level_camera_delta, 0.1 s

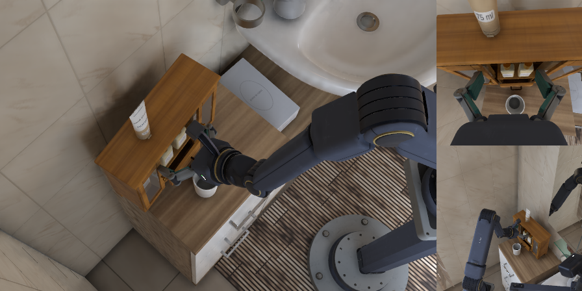R -43 934 353, -66 60 45, 56 0 83, 96. Camera 1123, 4 93 36, 100 -4 0

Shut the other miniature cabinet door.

R509490494
